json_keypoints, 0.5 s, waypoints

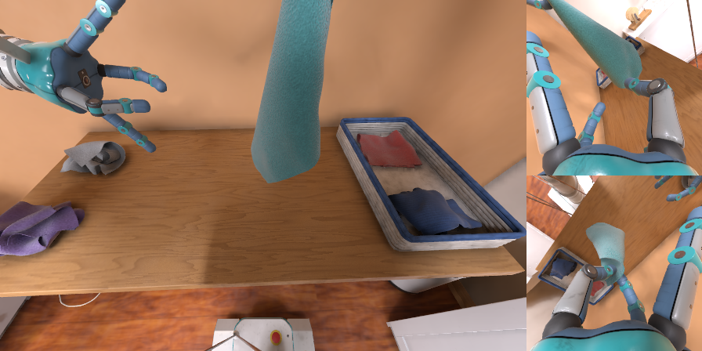R 408 -49 386, 1 18 -98, 100 1 1, 0, tips 0 -5 121, 98 0 106, 0 9 122, -97 0 107. L 407 155 237, 0 -97 -25, -100 0 0, 43, tips 0 28 123, 98 0 107, 0 -28 123, -99 0 106. Base. Head 0 48. Camera 155 0 354, 67 0 -74, 0 -100 0
{"right": {"points": [407.4, -70.4, 503.8, 398.0, -49.5, 385.6, 418.1, -49.3, 385.7], "thumb": [0.0, -4.6, 121.3], "index": [98.5, 0.0, 106.4], "middle": [0.0, 8.9, 122.1], "ring": [-96.9, 0.0, 107.2]}, "left": {"points": [406.7, 271.2, 267.6, 375.7, 155.0, 237.5, 438.3, 155.2, 237.3], "thumb": [0.0, 27.7, 122.9], "index": [98.3, 0.0, 106.6], "middle": [0.0, -28.3, 123.1], "ring": [-98.9, 0.0, 105.9]}, "base": [0.0, 0.0, 0.000], "head": [0.001, 0.838]}

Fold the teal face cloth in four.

{"right": {"points": [407.4, -70.4, 503.9, 398.0, -49.5, 385.6, 418.0, -49.2, 385.8], "thumb": [0.0, 2.2, 117.2], "index": [99.0, 0.0, 105.5], "middle": [0.0, -2.2, 116.2], "ring": [-98.3, 0.0, 105.8]}, "left": {"points": [406.7, 271.2, 267.6, 375.6, 155.0, 237.5, 438.3, 155.2, 237.3], "thumb": [0.0, 27.8, 122.9], "index": [98.7, 0.0, 106.5], "middle": [0.0, -28.4, 123.6], "ring": [-99.9, 0.0, 104.7]}, "base": [0.5, 0.0, 0.000], "head": [0.002, 0.838]}
